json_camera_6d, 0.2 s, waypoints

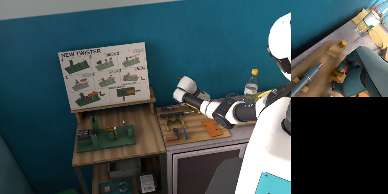R 310 59 1372, 7 81 59, 93 -27 26, 14, tips 15 26 125, 15 67 126, 6 44 74, -10 41 66, -22 40 59. Base. Camera 911, -7 -81 -59
{"arm": {"position": [0.310, 0.059, 1.372], "rotation": [-0.371, -0.526, 0.765, 0.926, -0.271, 0.263], "gripper": 0.014, "thumb": [0.015, 0.026, 0.125], "index": [0.015, 0.067, 0.126], "middle": [0.006, 0.044, 0.074], "ring": [-0.010, 0.041, 0.066], "little": [-0.022, 0.040, 0.059]}, "base": [0.000, 0.000, 0.000]}

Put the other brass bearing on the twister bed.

{"arm": {"position": [0.310, 0.059, 1.372], "rotation": [-0.371, -0.525, 0.766, 0.926, -0.271, 0.263], "gripper": 0.000, "thumb": [0.015, 0.033, 0.123], "index": [0.016, 0.059, 0.124], "middle": [0.006, 0.044, 0.074], "ring": [-0.010, 0.041, 0.066], "little": [-0.021, 0.040, 0.059]}, "base": [0.000, 0.000, 0.000]}
